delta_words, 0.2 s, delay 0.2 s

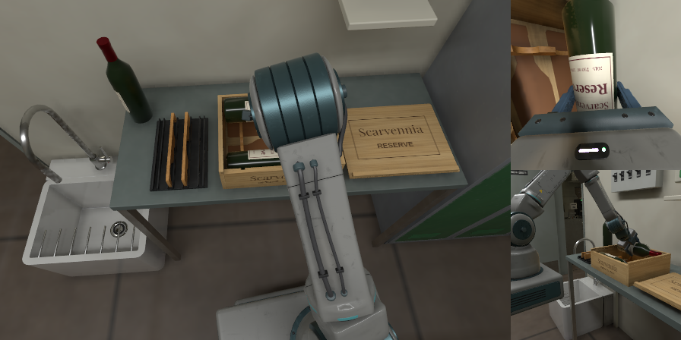R 22 716 592, -25 66 71, -5 -74 67, 73. Base. Camera 824, -1 88 47, 100 1 0

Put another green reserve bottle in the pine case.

R down 40 away 1 tipaway 0 close 10 B500500500
